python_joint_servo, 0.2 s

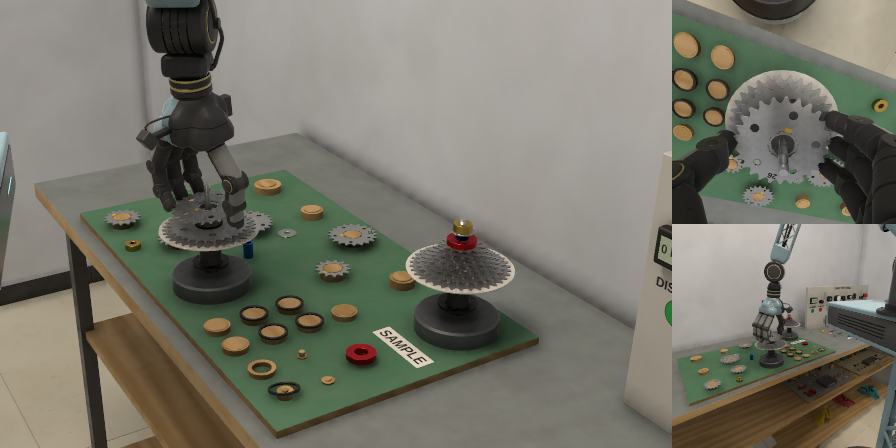R joints -33 31 14 129 -26 16 -55, 429 364 159, 8 7 -99, -55 84 2, 102, tips 0 -64 176, 30 52 178, 0 61 178, -30 53 178. Torso joints 601. Camera 300 -976 740, 22 88 -42, 97 -24 1
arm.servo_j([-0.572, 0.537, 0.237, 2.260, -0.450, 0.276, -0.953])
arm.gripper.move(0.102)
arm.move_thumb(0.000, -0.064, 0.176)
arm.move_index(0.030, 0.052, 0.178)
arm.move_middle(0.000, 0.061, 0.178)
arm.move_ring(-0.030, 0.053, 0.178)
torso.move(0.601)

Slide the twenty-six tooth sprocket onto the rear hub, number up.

arm.servo_j([-0.522, 0.555, 0.288, 2.229, -0.422, 0.339, -0.990])
arm.gripper.move(0.087)
arm.move_thumb(0.000, -0.058, 0.176)
arm.move_index(0.030, 0.049, 0.178)
arm.move_middle(0.000, 0.058, 0.178)
arm.move_ring(-0.030, 0.050, 0.178)
